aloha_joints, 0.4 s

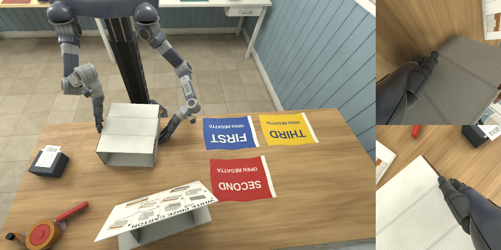R joints -4 59 -37 83 28 -107 126, 551 57 1019, 18 71 -68, 39 -68 -62, 30, tips 55 104 74, 27 143 97, 5 153 101, -17 144 98, -40 123 85. L joints 66 43 -64 66 103 -74 73, 550 239 913, 23 -96 17, -38 7 92, 28, tips 55 -104 74, 26 -141 101, 4 -153 102, -18 -145 97, -40 -124 84. Torso joints 575. Base. Camera 1059 351 1745, -54 6 -84, 6 100 3
[1.146, 0.757, -1.125, 1.153, 1.798, -1.293, 1.280, 0.29, 0.055, -0.104, 0.074, 0.026, -0.141, 0.101, 0.004, -0.153, 0.102, -0.018, -0.145, 0.097, -0.040, -0.124, 0.084, -0.069, 1.026, -0.637, 1.455, 0.492, -1.865, 2.204, 0.31, 0.055, 0.104, 0.074, 0.027, 0.143, 0.097, 0.005, 0.153, 0.101, -0.017, 0.144, 0.098, -0.040, 0.123, 0.085, 0.575, 0.000, 0.000, 0.000]

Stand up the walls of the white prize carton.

[1.124, 0.741, -1.080, 1.064, 1.875, -1.340, 1.216, 0.29, 0.055, -0.104, 0.074, 0.027, -0.143, 0.097, 0.004, -0.153, 0.102, -0.018, -0.144, 0.098, -0.040, -0.124, 0.084, -0.164, 1.076, -0.677, 1.357, 0.444, -1.871, 2.239, 0.31, 0.056, 0.104, 0.075, 0.027, 0.144, 0.097, 0.005, 0.153, 0.101, -0.017, 0.144, 0.098, -0.040, 0.122, 0.085, 0.575, 0.000, 0.000, 0.000]
